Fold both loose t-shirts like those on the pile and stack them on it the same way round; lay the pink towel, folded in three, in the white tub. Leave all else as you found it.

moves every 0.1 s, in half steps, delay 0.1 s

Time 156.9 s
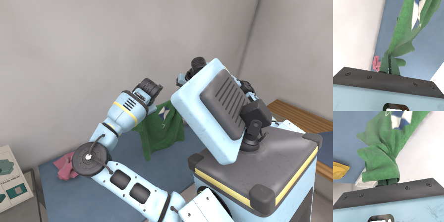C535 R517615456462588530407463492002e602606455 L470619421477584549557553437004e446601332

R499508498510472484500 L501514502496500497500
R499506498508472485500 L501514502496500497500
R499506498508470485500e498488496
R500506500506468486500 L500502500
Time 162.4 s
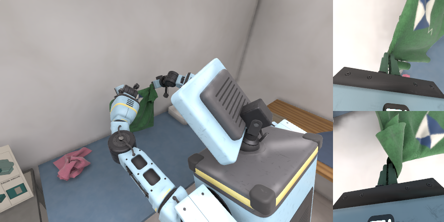C535 R476629510443553562424494435002e578614447 L428630473454553571542583464004e461615358

R497562506496500497500 L496574505496502497500
R499554503 L496564502
R504542495496500497500 L504550495496500497500
R511536487496500497500 L511538486496500497500
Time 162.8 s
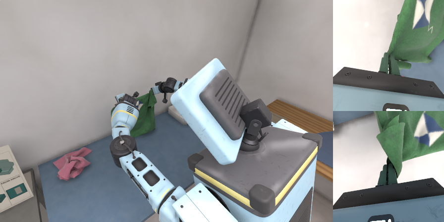C535 R475642511443555561424493435002e577620447 L427645474456555571543582463004e461622359

R520526474496500497500 L520526474496500497500
R528526463496500497500 L528526463496500497500e466502461
R534522457496498497500 L533522456496500497500
R537522454496498497500e552500522 L536524452495502496500
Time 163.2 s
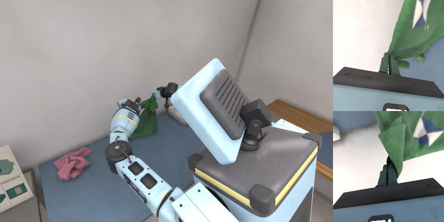C535 R479648506444558560424493435002e583623451 L430652469457558569544580461004e456624354

R537524454495500496500 L538524451495502496500
R537524454495500496500 L536526452495500496500
R535532455494500497500 L535532455495500496500
R533532456494500497500 L534534457494502497500
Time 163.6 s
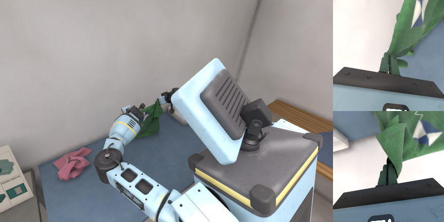C535 R487654496445561557424493435002e593624455 L438657459458561568546578458004e450626345

R533536456493498495500 L535536455493502495500
R535538455493498495500 L534538453493500495500
R537540454493500495500 L536540452493500495500e486508473
R537540454493500495500 L537540454493502495500
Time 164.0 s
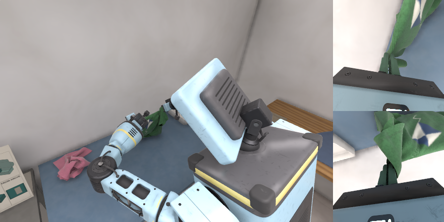C535 R494661486446565554425492434002e601627457 L446665449461565565548575454004e446629339

R537542454493498495500 L536542452493502495500
R535542455493498495500 L537542454493502495500
R535542455492500493500 L535542455492502493500
R533542456492500493500 L533542456491500491500
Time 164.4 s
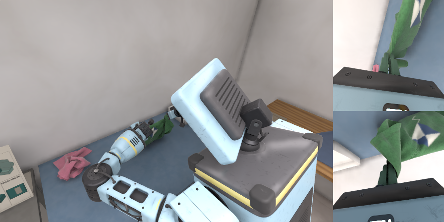C535 R502670476448569550425492434002e607631458 L454674439464569562550571450004e444632334

R533542456491498491500 L535544455491500491500
R535542455489498492500 L535544455492502493500e494510485
R535542455490498494500 L534544453490502494500
R535544455492498493500e516510501 L535542455489502492500
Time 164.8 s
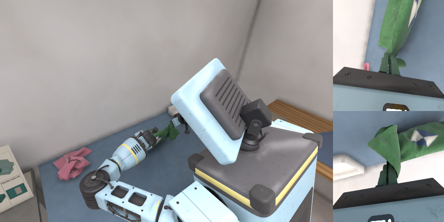C535 R509679467452575545425492434002e611634459 L461683429469575558554565446004e442635329

R535542455491498491500 L535542455489502492500
R536544452489500492500 L536544452490502494500
R538548451492500493500 L539542448492502493500
R541552449493498495500 L540538447493502495500
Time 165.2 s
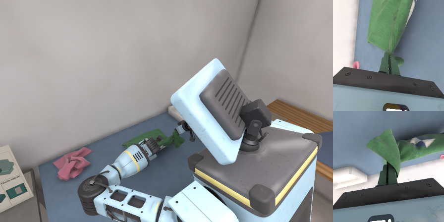C535 R517688457456581539426491434002e615637459 L469693419473581553556558441004e442639326

R540550447494498497500 L540538447493500495500
R540552447494500497500 L540538447493500495500
R540550447493500495500 L540538447495502494500e502518486
R539546448495498494500 L539536450495502496500e501516488
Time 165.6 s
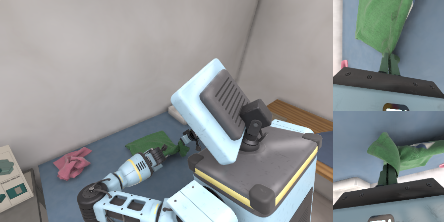C535 R526700445458584535426490434002e619643458 L477701408477584549558552437004e441644322

R538544451 L538536451496500497500e503520489
R535542455 L536538452
R533536456 L533534456
R533536456 L534536457
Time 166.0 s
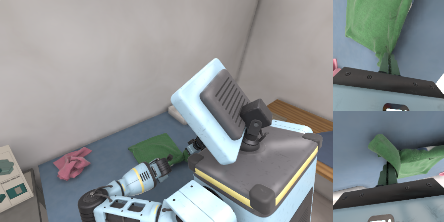C535 R534709435460586532426491433002e621649456 L486709398479586547559550436004e442648319

R532534458 L532534458
R529530465 L530530462
R518518479 L519518476
R507506492
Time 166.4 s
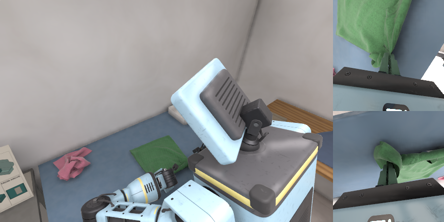C535 R541717426460586532426491433002e624655454 L492717389479586547558550436004e444655317

L500502500
hold
hold
hold
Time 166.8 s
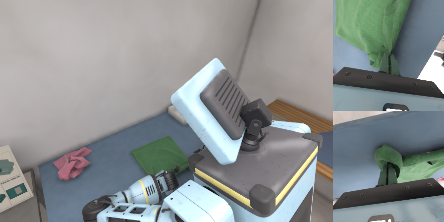C535 R542717425460586532426491433002e624656454 L493718388479586547558550436004e444656317

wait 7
R500500500498500501510 L500500500500500500508
hold
hold
hold
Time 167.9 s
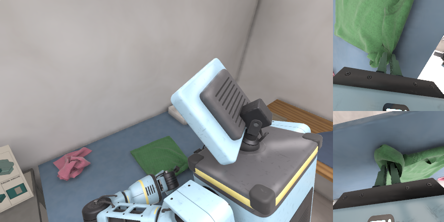C535 R542717425460586532426490433012e624656454 L493717388479586547558550436012e444656317

R500500500502500499503 L499500498500500500505
R502500499 L501498497
R502498499500500500508 L502498499500500500509
R504496498 L502498499
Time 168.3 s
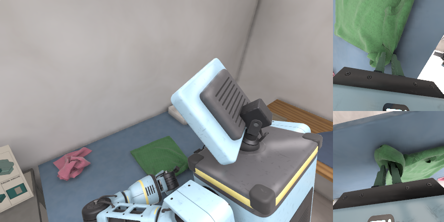C535 R542717425460586532426491433015e624656454 L493717387479586547558550436017e444656317

R505494497497500499500 L503496496499500498503
R509486495494502497500 L504488491495502496500
R513474491490502494505 L505478488492502493504
R517462485486502491500 L505464484490502494500e488470504
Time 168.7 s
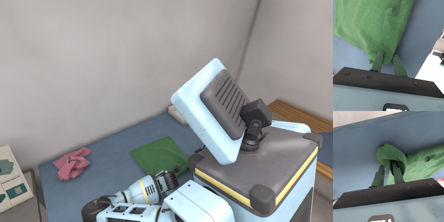C535 R543716424461587530426490434023e625655454 L494716387480587546559548435029e443655316

R520452483486502491500 L506454481490502494503e488464502
R518448486486502491500 L505450484489502492500
R511446490485504492504 L503450489489502492500
R503452496486512494500 L501456497490502494500
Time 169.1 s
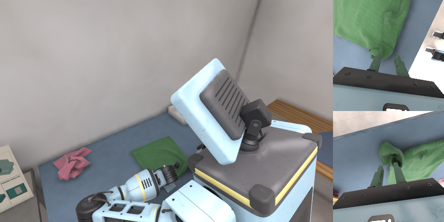C535 R547706421467592522424488436028e626649456 L495707383486591540560540431036e441648316

R497454504487520496500e491470509 L500456504490500494500
R492456506485522497500e490470507 L497456511490500494500
R487454509486522498505 L495456516492502493503
R481454515486524498500 L495456521492502493500
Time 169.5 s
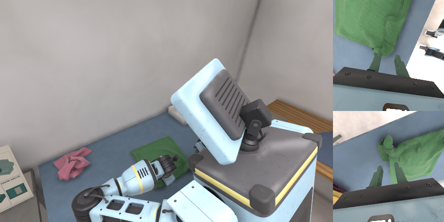C535 R547695421472595516417484447032e625642458 L495697383491594533562532428036e440641318

R478456518486524498500 L492456524490502494500
R474454523486522498500 L491454530490502494500
R474458523487520498500 L492456531492500493500
R482474514493512499500 L495474521495500496500
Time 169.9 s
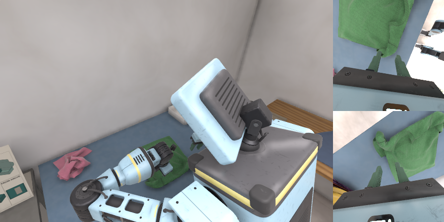C535 R542685425475596510409480464037e622638459 L494687388496596527562523425039e440635321

R493492504497504499503
hold
hold
hold
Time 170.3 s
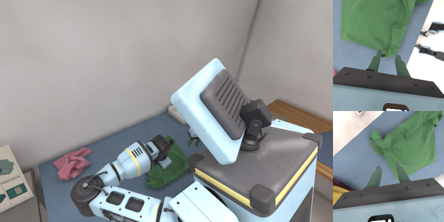C535 R540682427477597507407480470040e620636459 L493683391498597525562520424039e440633323

L500500500
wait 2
R505502502494514501500 L499506503496500497500
R508504503485528501500 L500512504492500497500
R508504503480534501500 L502516504489502497500
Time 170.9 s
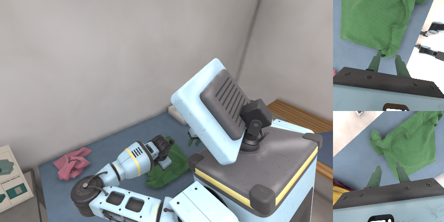C535 R540682427477597507406479474040e621636459 L493684391499597524562519424039e440633323

R508504503480534501500 L502516504489502497500
R508504503481532503500 L500514504491500496500
R510506502483532502500 L500514504491500496500
R510506502482534500500 L500514504491500496500
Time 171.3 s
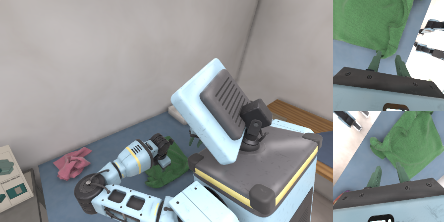C535 R542683427476597498403476501040e626639458 L494687392502599516562512422039e441635326

R508506503480534501500 L500516504491500496497
R508506503481532503500 L500516504489500497497
R507504501483532502500 L502514504488502495500
R509506500482532500500 L502514504490502494500e505500513
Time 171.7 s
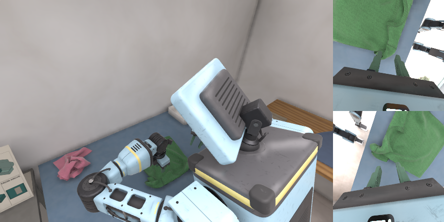C535 R544684428474596491407477529040e631641457 L494691393505599509562504422036e442636328

R509506500480534501500e527500495 L502516504491500496500
R510508502481534503500 L500516504491500496500
R510506502481532503503 L500514504491500496500
R509508500480532501500 L500516504489500497500
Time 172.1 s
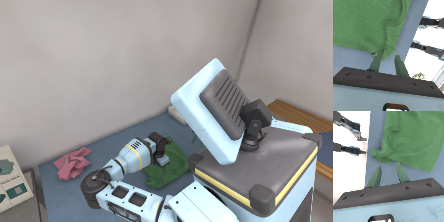C535 R546685428469594485418482554040e637641456 L494694394509600501562496421036e443637331

R507508501482532500500 L500514504489502497500
R507508501482534500500 L500514504491502496500
R506508499481534503500 L502514504491500496500
R509508500481532503500 L502516504491500496500
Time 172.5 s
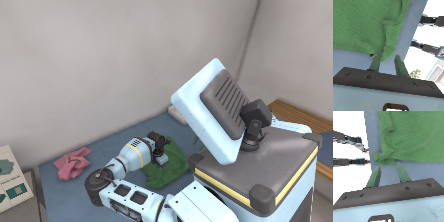C535 R547687428465591480434491575043e643643454 L494697395512599494561487421036e445639334

R509508500480532501500 L502516504489502497497
R507508501482534500500 L500516504489500497500
R506510499482532500500 L500514504491500496500
R508510498478528500500 L500514504491500496500
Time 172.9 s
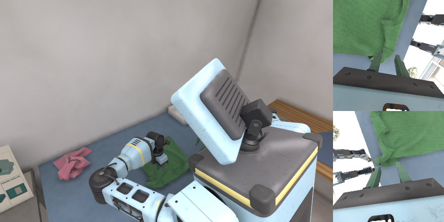C535 R549689428458588477455502589043e649644452 L494700396515598486560480422036e447641337

R508510498473526496500 L500514504491502496500
R507510501472524494500 L500516504489502497500
R507510501472524494500 L500516504489500497500
R508510498472524494500 L500514504491500496500
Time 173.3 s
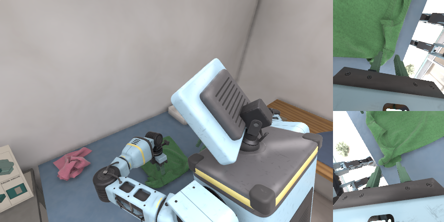C535 R551691428455584470474520594043e653645450 L494703397518596479558472424033e449643340

R508512498472524494500 L502512504491500496500
R508512498472524494500 L501508502
R506512499472524494500 L501504502
R506512499472524494500
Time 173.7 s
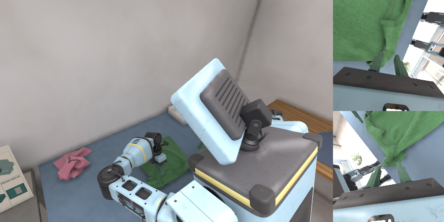C535 R552694428452578461492541591043e656646448 L495706397521594473558466426033e451645343

R508514498472524494500e514496493
R508514498472524494500
R507514496472522494500
R507516496472522494500
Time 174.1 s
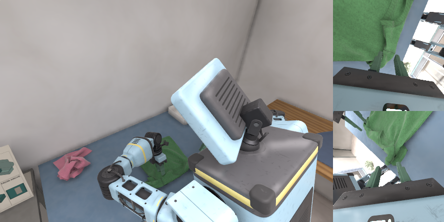C535 R554696428447572454510559580043e659646447 L495706397521594473558466426033e451644343

R508514498472524494503
R508514498472524494500
R507514496472524494500
R505516497474524493500
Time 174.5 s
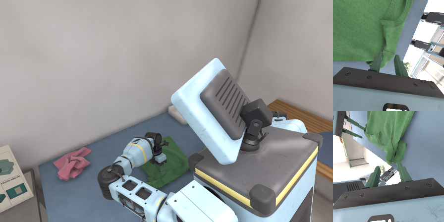C535 R556700427442564449525573563046e662647444 L495706397521594473558466426033e451645343

R505516497474524493500
R507516496472524494500
R507514496473522496500
R504510498485514497500
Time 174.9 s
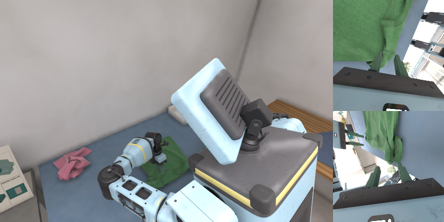C535 R557703426436556448539583541046e665648442 L495706397521594473558466426033e451645343

hold
R500500500
hold
R499500498 L500502500
R491506491 L500514500505500504500
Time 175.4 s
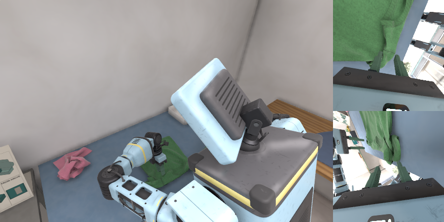C535 R557704426433553448542585532046e666649441 L495706397521594473558466426033e451645343

R480514483 L502528499511500508500
R476518481 L502534499514500509500
R477520478 L502532499512500510500
R478520480 L502528499512500510500
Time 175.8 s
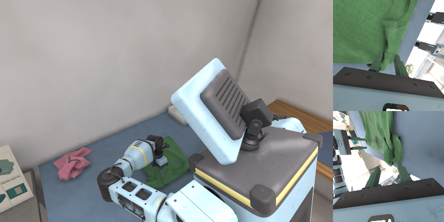C535 R554707423433553448542585533046e663651442 L495711397516596479559473424033e451646341

R478518480500500500497 L502526499511500508500
R476518481 L500524500507500505500
R476518481e477514508 L500522500
R476518481e477514508 L500520500
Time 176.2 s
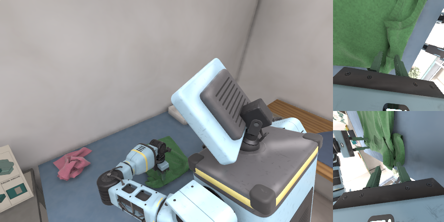C535 R549711419433553448542585532043e659656443 L495717397510598486560482422033e450649340

R479516482e479514504 L498518501
R486510487e488510502 L500510500
R495504496e496504502
L502502499500500500497e499494503
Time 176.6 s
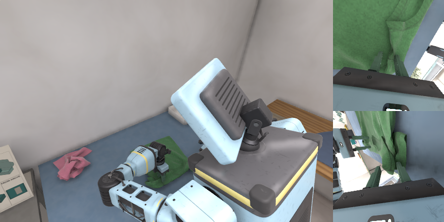C535 R545714415433553448542585532043e655659444 L495720397510599486560483422033e451650340

hold
hold
hold
hold
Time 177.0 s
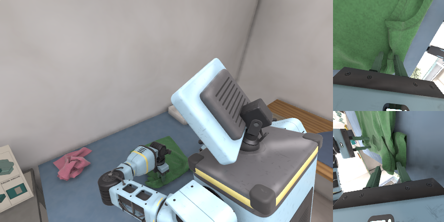C535 R545714415433553448542585532043e654659444 L495721397510598486560483422030e451649340

hold
L501500497
R500500500500500500490 L503500496500500500494
L503500494
R500500500500500500489 L505500493500500500490
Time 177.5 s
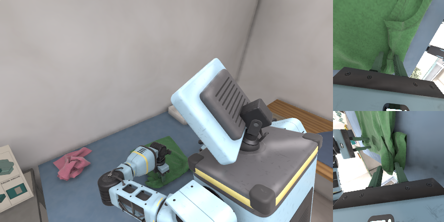C535 R545714415433553448542585532033e654659444 L495720397510599486560483422024e451650340

L503500494
R500500500500500500490 L504500495500500500492
L504500495
R500500500500500500493 L504500495499500498494
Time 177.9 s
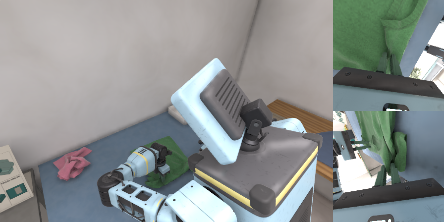C535 R545714415433553448542585532013e654659444 L496720396510599486560483422011e450650339

R500500500500500500493 L503500496499500498494
L503500496
hold
hold
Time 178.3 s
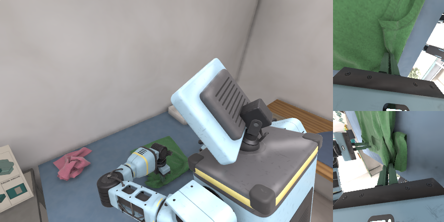C535 R545714415433553448542585532004e654659444 L497720395511598486560482422003e450650339

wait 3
R504490503506498499500 L502488499505500502500
R507480505512494498500 L503474496509500504500
R508474507514492497500 L502468495512500505500
R507476505513492495500 L501470493512500505500
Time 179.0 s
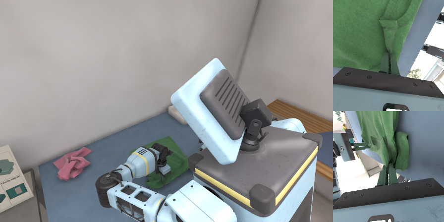C535 R546712416434556449542583537004e655656445 L497718394509599489561486422003e449649338

R508476507513494495500 L502470495511500503500
R508476507514494497500 L502470495511500503500
R508476507514492497500 L502470495511500503500
R505476506514492497500 L502470495511500503500
